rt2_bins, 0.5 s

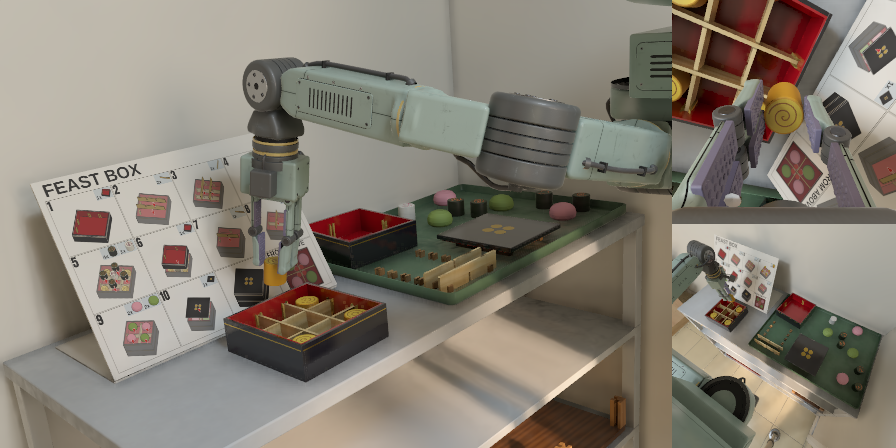R 603 410 127, 14 6 -99, 89 42 15, 32. Base. Camera -222 1027 458, 71 -64 -28, -69 -72 -10

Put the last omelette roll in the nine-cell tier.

0 115 164 114 128 126 134 188 128 128 128
